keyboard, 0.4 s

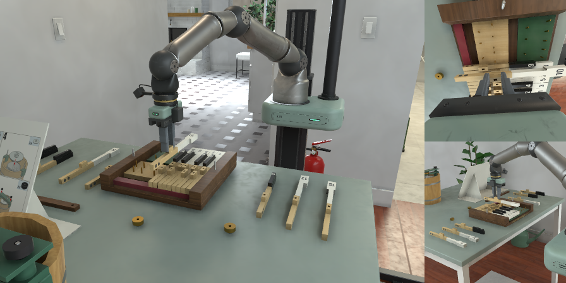R -126 346 912, 0 100 -1, 36 0 93, 25. Base. Camera 464, 0 34 94, 100 0 0

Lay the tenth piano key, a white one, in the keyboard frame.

> a16 f18 w7 x12
